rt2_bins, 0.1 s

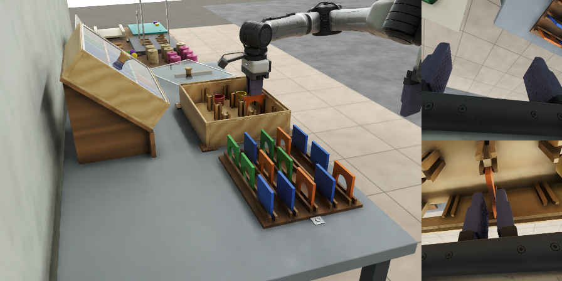R 275 -557 890, 0 0 -100, -24 -97 0, 14. L 436 107 1082, 0 0 -100, 0 -100 0, 94. Base. Camera 1001 388 1330, -45 -76 -46, -85 52 -2

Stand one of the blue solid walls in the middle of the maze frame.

0 131 144 133 128 128 149 190 128 128 128 128 128 128 0 128 128 128
